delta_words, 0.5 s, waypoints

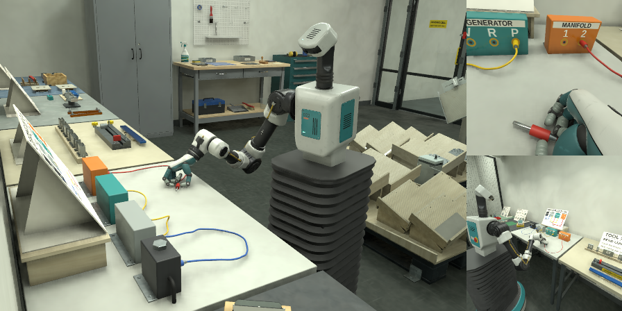R -195 614 1424, 3 86 -51, -100 1 -5, 11, tips 17 29 106, 17 66 108, 7 43 74, -10 40 66, -21 39 60. Base. Camera 612, 1 32 95, 100 -3 0

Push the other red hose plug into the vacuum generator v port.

R right 0 close 7t500505500i501494500m500500500r500500500l499500500
